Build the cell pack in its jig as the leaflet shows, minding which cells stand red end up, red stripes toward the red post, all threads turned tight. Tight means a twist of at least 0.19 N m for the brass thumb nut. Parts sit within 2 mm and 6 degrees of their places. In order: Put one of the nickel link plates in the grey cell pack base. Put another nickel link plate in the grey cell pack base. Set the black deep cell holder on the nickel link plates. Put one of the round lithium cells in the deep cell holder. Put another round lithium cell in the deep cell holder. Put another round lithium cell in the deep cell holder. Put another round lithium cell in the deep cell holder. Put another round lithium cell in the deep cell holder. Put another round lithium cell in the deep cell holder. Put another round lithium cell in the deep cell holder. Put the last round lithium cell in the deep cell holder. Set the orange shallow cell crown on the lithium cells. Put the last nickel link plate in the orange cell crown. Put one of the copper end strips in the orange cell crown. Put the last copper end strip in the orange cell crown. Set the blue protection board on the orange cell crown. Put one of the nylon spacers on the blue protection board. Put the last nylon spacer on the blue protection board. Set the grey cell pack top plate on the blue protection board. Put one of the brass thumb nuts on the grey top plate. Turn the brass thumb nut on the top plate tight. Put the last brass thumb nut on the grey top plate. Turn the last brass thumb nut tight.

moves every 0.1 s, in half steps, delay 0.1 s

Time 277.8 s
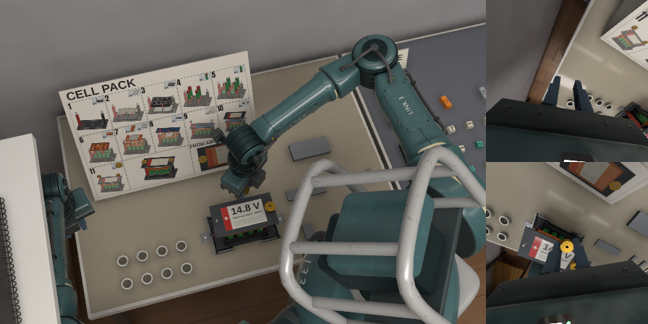C565 R502810375500600499552501586024e565740415 L413812357501600500587499550026e433750284

R445486437500464500500
R449486443500466500500
R462488458500474500500
R476492473500484503500
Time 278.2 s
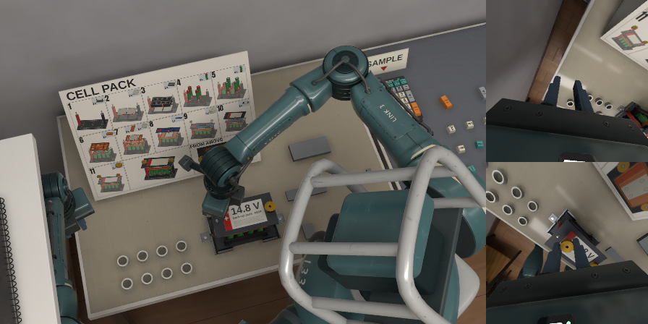C565 R492807363501600499529501596024e551739408 L413812357501600500587499550026e433750284

R487496487500492503500
hold
hold
hold
hold
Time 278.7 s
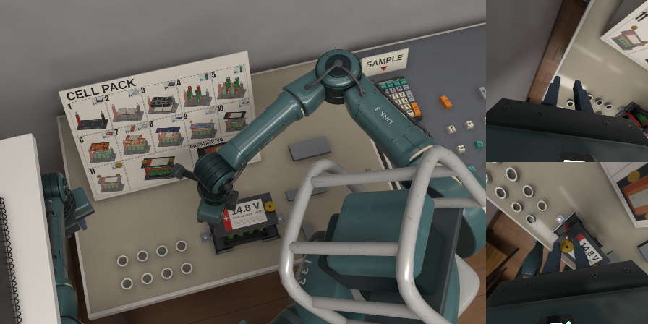C565 R490807362500600499526501597024e549739407 L413812357501600501587499550026e433750284

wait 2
R500512500
R501524498
R500528497
R500526500
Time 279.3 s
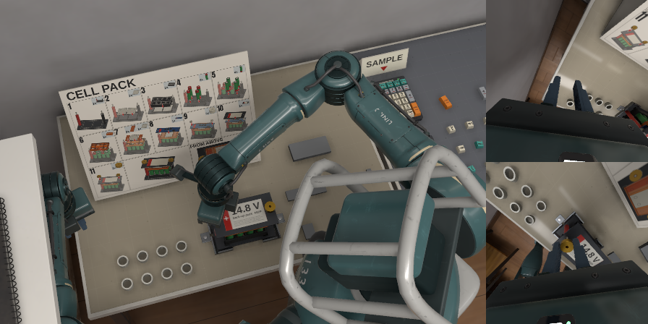C565 R490810362500600499526501597024e549741407 L413812357501600500587499550026e433750284

R500522500
R500516500
R500510500
hold
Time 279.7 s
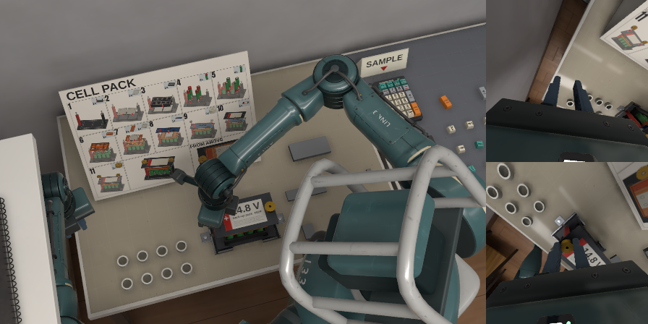C565 R490813362499600500526501597023e549743406 L413812357501600501587499550026e433750284

R500508500500500497500
hold
hold
R500500500
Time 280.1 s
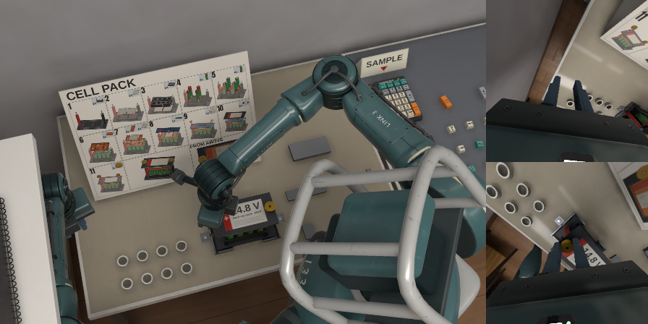C565 R490813362500600500526500597023e549743406 L413812357501600501587499550026e433750284

R500492500
R500486500498500496500
R500486500498500490500
R500486500496500486500
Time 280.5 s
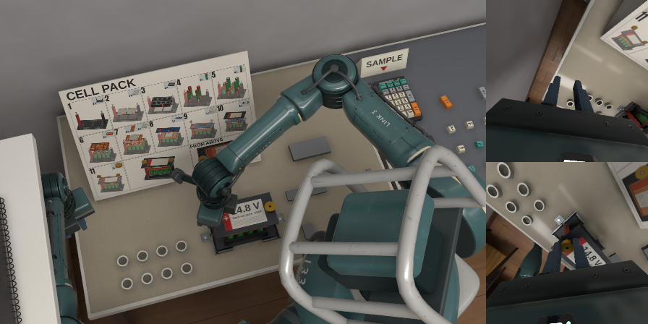C565 R490811362504600498526501597023e548742406 L413812357501600500587499550026e433750284

R500486500494500485500
R498486499496500486500
R498490499496500489500
R500494500498500493500
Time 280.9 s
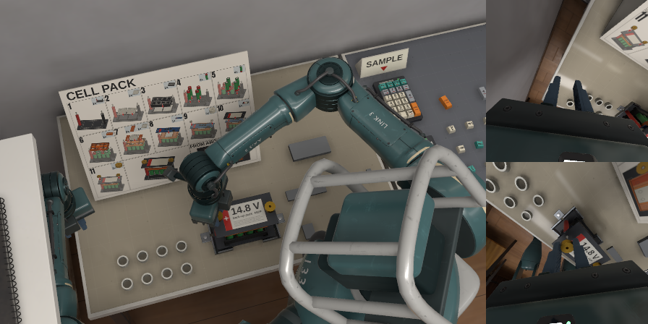C565 R490809362514599495526501597023e545742404 L413812357501600501587499550026e433750284

R500498500
hold
hold
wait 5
R500510500
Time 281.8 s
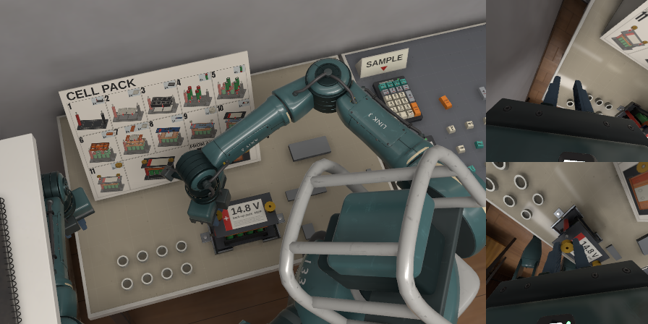C565 R490808362515599495526501597023e545742403 L413812357501600500587499550026e433750284

R500518500
R500522500
R500518500
R500510500
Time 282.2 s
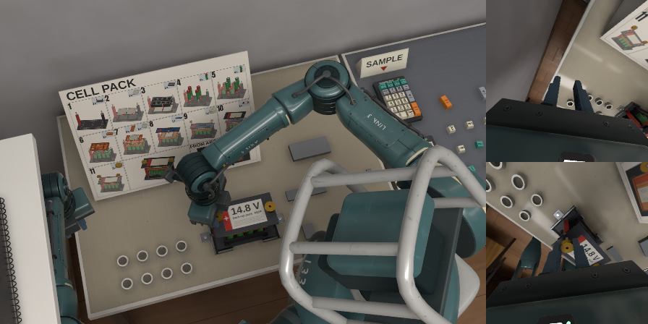C565 R490812362515599495526501597023e545744403 L413812357501600500587499550026e433750284

hold
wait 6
R499500502
hold
hold
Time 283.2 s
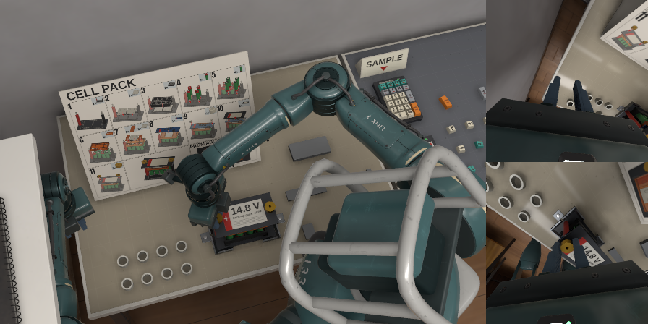C565 R490813362515599495526501597023e545744403 L413812357501600500587499550026e433750284

hold
hold
hold
R501500498
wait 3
R500502500
R500504500
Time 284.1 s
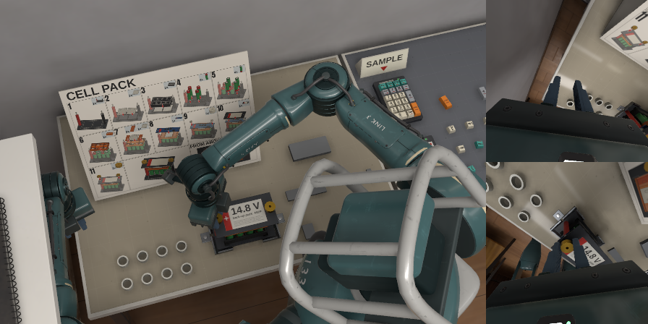C565 R490813362515599495526501597023e545744403 L413812357501600500587499550026e433750284

R500506500
R500508500
R500508500
R500506500
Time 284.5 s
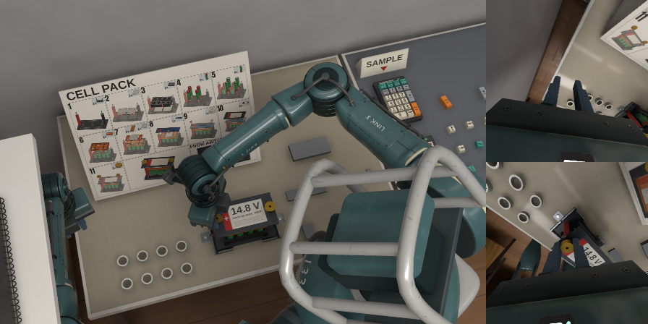C565 R490814362515599495526501597023e544745403 L413812357501600500587499550026e433750284

R500504500
hold
hold
R500504500500516500500
R500504500500532500500
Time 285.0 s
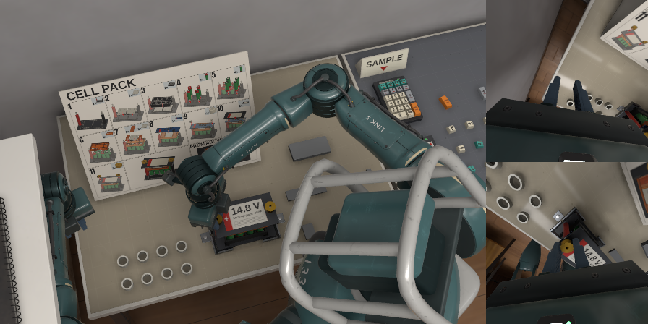C565 R490814362515599494530501595023e545745403 L413812357501600501587499550026e433750284

R500504500500538500500
R500504500500538500500
R500504500500540500500e508498506
R500504500500540500500
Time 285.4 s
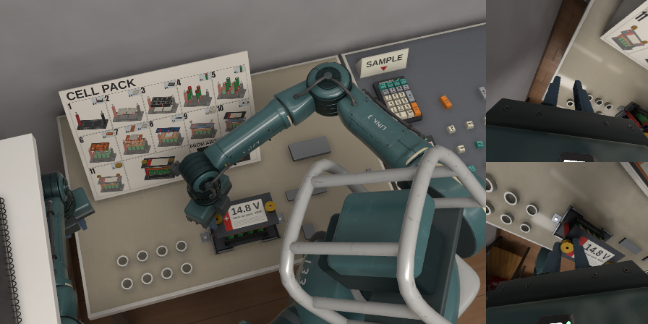C565 R490814362513599490555501583023e546745404 L413812357501600501587499550026e433750284

R500504500500540500500
R500504500500540500500
R500504500500540500500
R500504500500540500500
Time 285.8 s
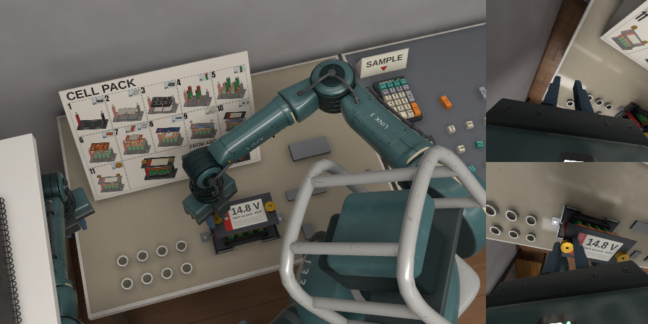C565 R490814362509599487577501564023e548745406 L413812357501600501587499550026e433750284

R500504500500540500500
R500504500500540500500
R500504500500540500500
R500504500500540500500
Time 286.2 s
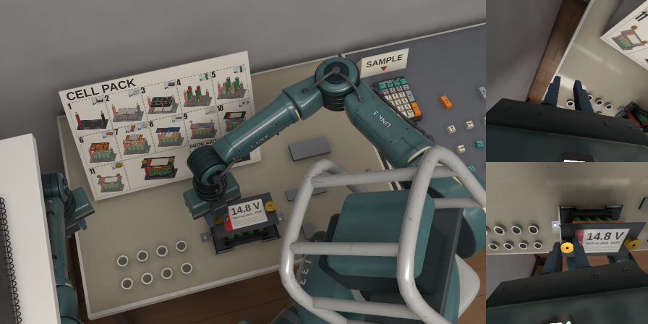C565 R490814362505599484592501539023e551745407 L413812357501600501587499550026e433750284

R500504500500540500500
R498504499500540500500
R498504499500540500500
R498504499500540500500
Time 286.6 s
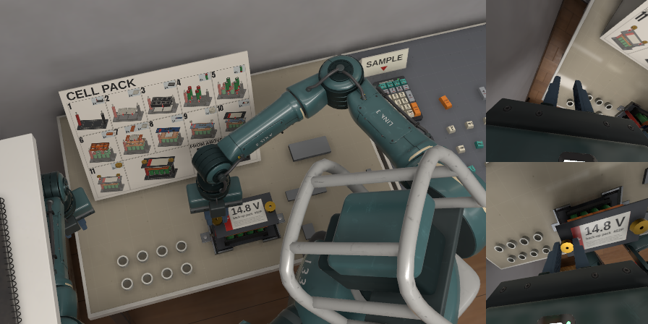C565 R490814362501599484599501511023e553746408 L413812357501600501587499550026e433750284

R498504499500540500500
R498504499500540500500
R498504499499540502500
R498504499499540502500
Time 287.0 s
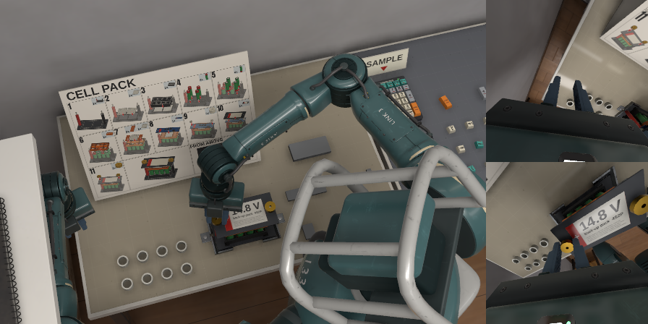C565 R490814362496599484598501482023e555746410 L413812357501600501587499550026e433750284

R498504499500540500500
R498504499500538500510e502496501
R498504499500524500500
hold
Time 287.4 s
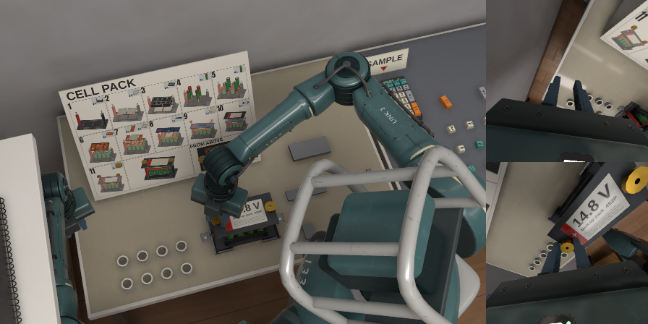C565 R489815362492599485591501458033e556745410 L413812357501600500587499550026e433750284

hold
hold
R500498500507500495500
R500498500515500491500
R500496500520500491500
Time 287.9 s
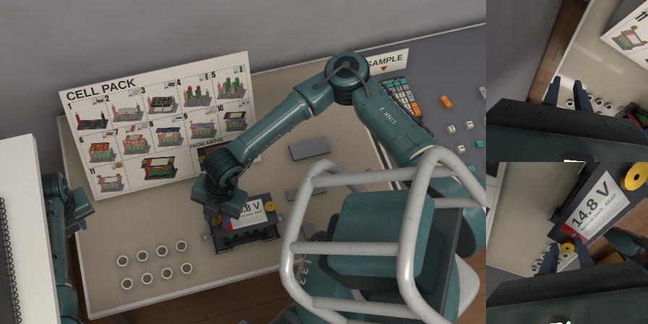C565 R490815362494599488591500458033e553744409 L413812357501600500587499550026e433750284

R500496500518500491500
R500498500512500494500
hold
hold
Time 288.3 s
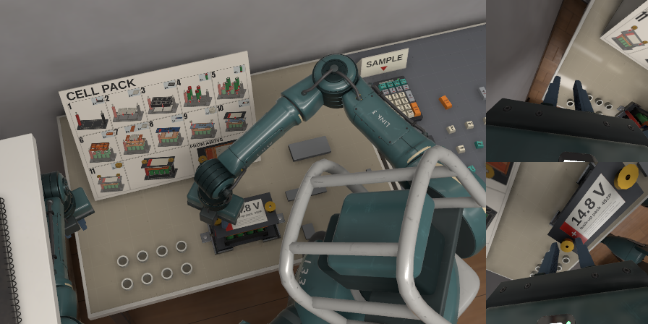C565 R490814361500600500591500458033e548742406 L413812357501600500587499550026e433750284

hold
hold
R502500501500494500500
R502500501500456500500
R500500500500416500500
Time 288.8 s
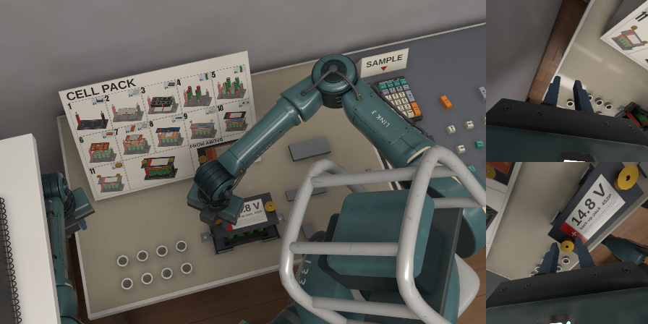C565 R490814362499600500593500463033e548742406 L413812357501600500587499550026e433750284

R500500500500398500500
R500500500500396500500
R500500500500394500500
R500500500500394500500
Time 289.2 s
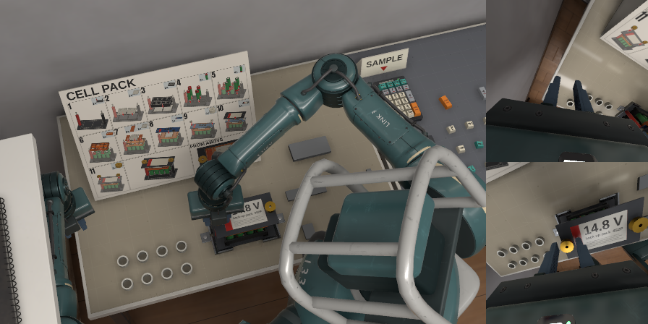C565 R490814362499600499593501536033e548741406 L413812357501600500587499550026e433750284

R500500500500394500500
R500500500500394500500
R500500500500394500500e498492499
R500500500500396500500
